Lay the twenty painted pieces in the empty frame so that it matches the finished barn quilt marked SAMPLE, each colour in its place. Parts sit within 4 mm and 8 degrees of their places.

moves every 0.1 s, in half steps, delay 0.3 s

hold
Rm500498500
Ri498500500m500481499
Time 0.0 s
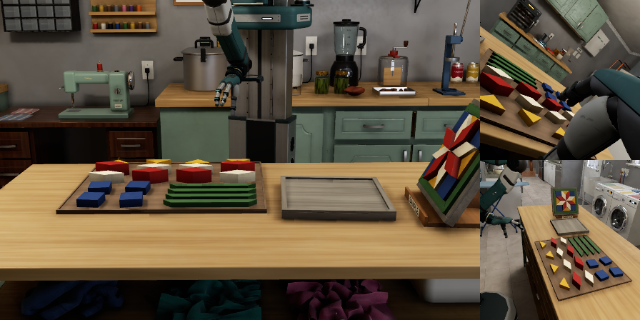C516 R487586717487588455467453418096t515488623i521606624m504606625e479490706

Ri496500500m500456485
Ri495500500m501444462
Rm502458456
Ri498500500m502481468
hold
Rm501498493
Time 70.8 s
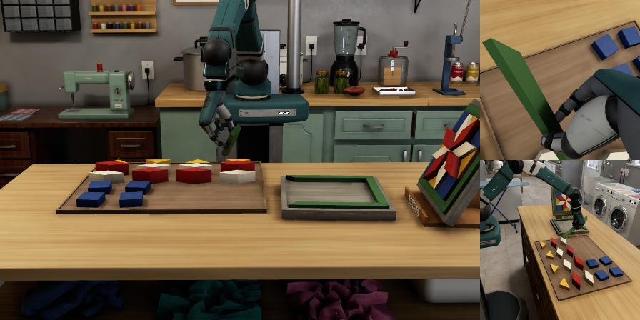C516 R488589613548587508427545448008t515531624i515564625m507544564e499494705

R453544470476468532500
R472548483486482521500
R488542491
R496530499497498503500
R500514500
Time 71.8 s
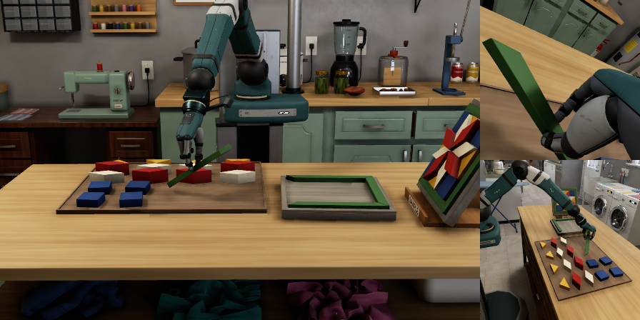C516 R468602600513599493453500411008t515531624i515564625m507544564e492500700

R515532495500496500500
R520540492500496500500
R524546492500496500500
R522548493500496500500
R517548495
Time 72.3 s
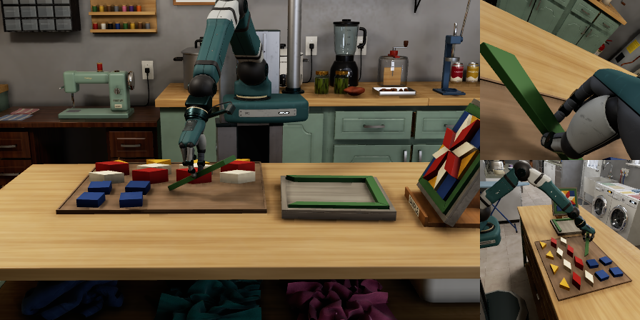C516 R471609599513599493455500411008t515531624i515564625m507544564e493503697

R510538497500498500500
R506526500
hold
R502502501
R500500500
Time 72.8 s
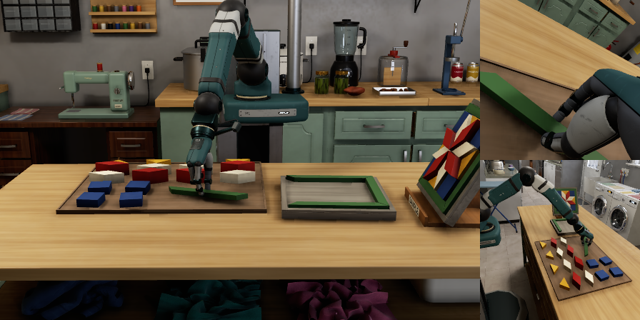C516 R475619598513599494457500409008t515531624i515564625m507544564e493508693

hold
Rt500505499i501495499
Rt500502500i500498500
Rt500499500i500501500
Rt500497500i500503500
Rt500495500i500505500
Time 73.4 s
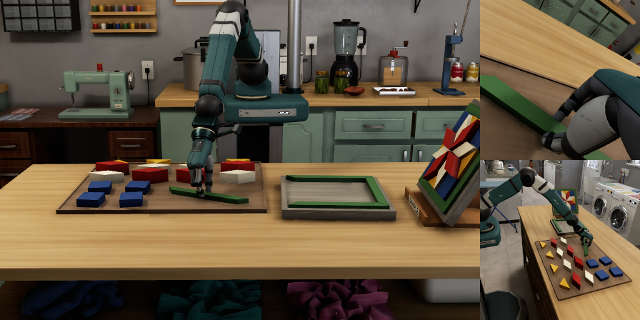C516 R475620598513599494458500409009t515531625i515565625m507544564e493509692

Rt500493500i500506500m500499504
Rt500496500i500502500m500500506
Rm499500506
Rm499500506
Rm500500502
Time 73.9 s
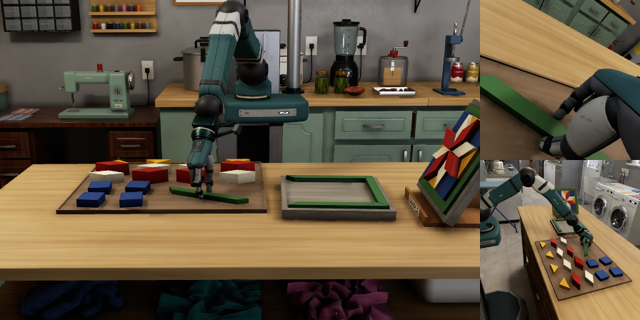C516 R475620598513599494458500409017t515524625i515570625m507543566e493509692

Rm500500502
Rm500500502
hold
R500498500
R500490500
R500476500
R500456500
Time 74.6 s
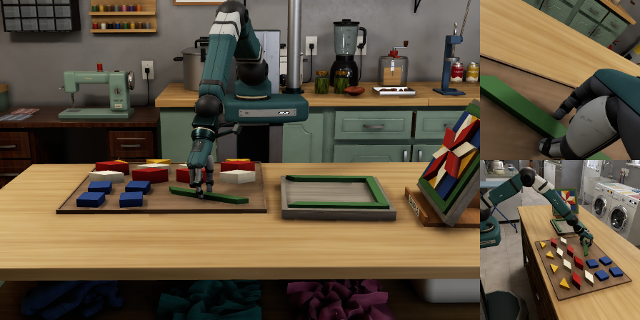C516 R475620598513599494458500409018t515524625i515570625m506543574e493509692

R504438501
R521426508500496500500
R541422517501492503500
R568432529501486503500
R592446540501480503500
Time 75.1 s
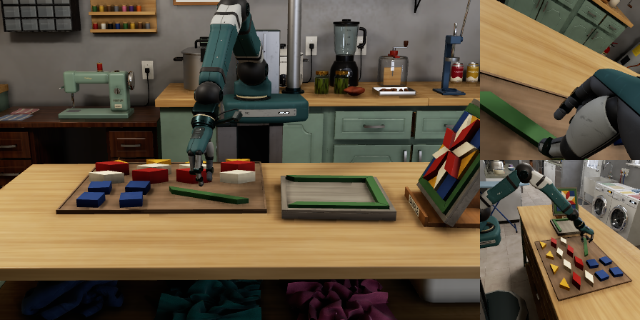C516 R477607599513599494458500409018t515524625i515570625m506543574e495502698

R611468547502476505500
R622488551502472505500
R628498553502470505500
R630500554501470503500
R631502554501468503500
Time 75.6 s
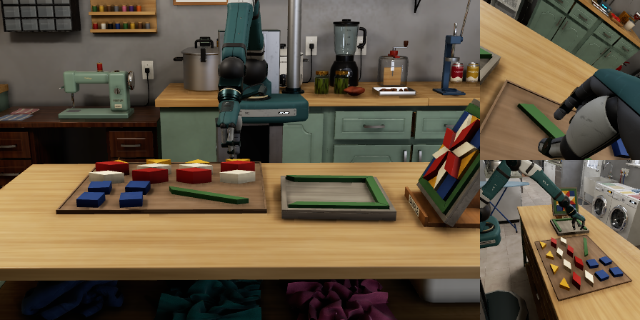C516 R498595609511599496474499403018t515524625i515570625m506543574e503491708

R633502555501468504500
R633502555501466504500
R633500555501466504500
R635500556501466504500
R634502557501464504500
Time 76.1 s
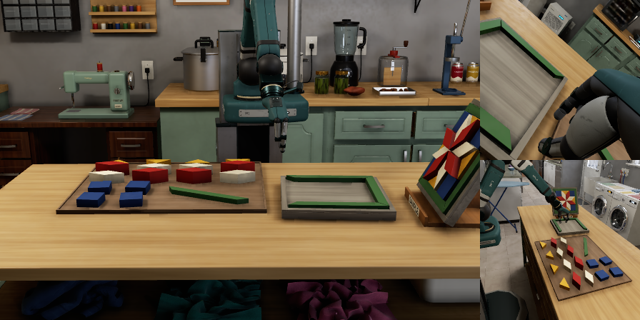C516 R534595625506600499506499400018t515524625i515570625m506543574e516484719

R634502557501464504500
R631500556501466503500
R623500553499468502500
R611500547499470502500
R581500534499478502500
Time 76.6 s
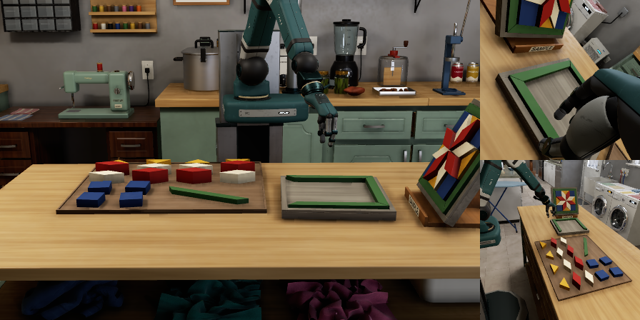C516 R568595640502600500538500408018t515524625i515570625m506543574e526483724

R551502523500486500500
R528502512
R513500505
hold
hold
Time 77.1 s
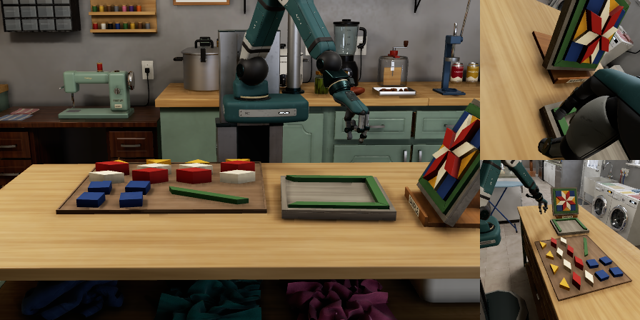C516 R585595648500600500554500416018t515524625i515570625m506543574e531483726

hold
hold
B499500498
B498500492
B495500481
B492500471
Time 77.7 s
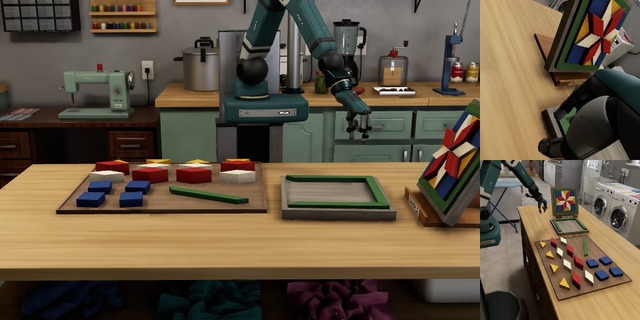C516 R586595648500600500553500415018t515524625i515570625m506543574e532483726

R497500501500500500500 B489500461
B487501452
R498498499 B485501444
R498498499 B483501439
B481501433
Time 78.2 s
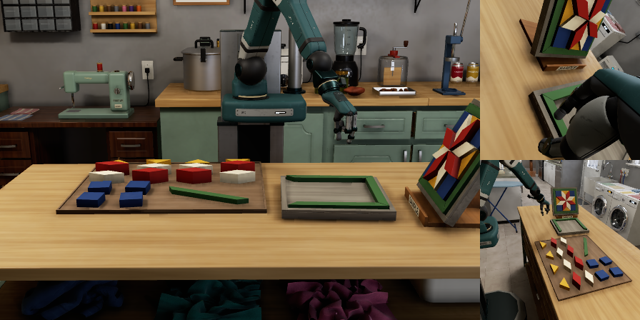C516 R570595645500600500543500410018t515524625i515570625m506543574e526483728

B479501427
R498500499 B478502422
B477502419
B477502419
B477502419
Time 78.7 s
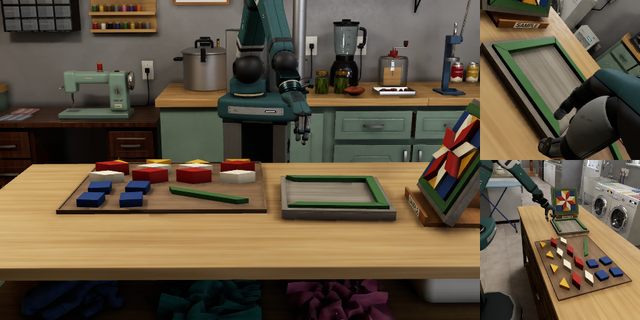C516 R535595644500600500519500402018t515524625i515570625m506543574e514483736

B478502419
B478502421
B479502425
B480502430
B482502436
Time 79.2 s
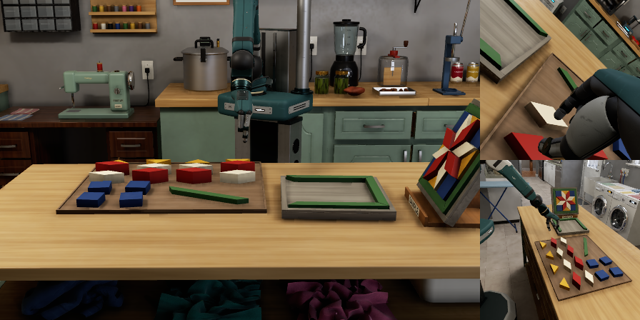C516 R499595653500600500491500400018t515524625i515570625m506543574e504483746

B483501444
R500500500 B486501451
B488501458
B491501467
R500500500 B493501477
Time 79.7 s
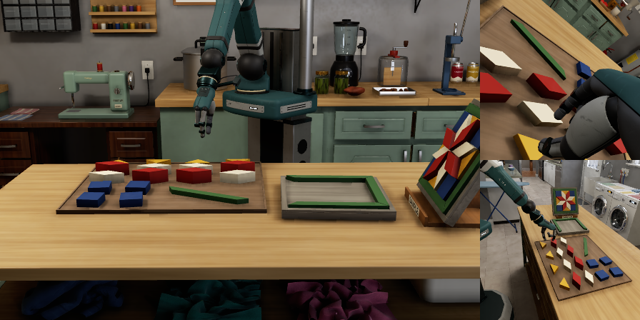C516 R470595669500600500467500406018t515524625i515570625m506543574e498483758

B496501486
R503500499 B500501493
B507501491
R498502499 B516500480
R494502500 B525500465
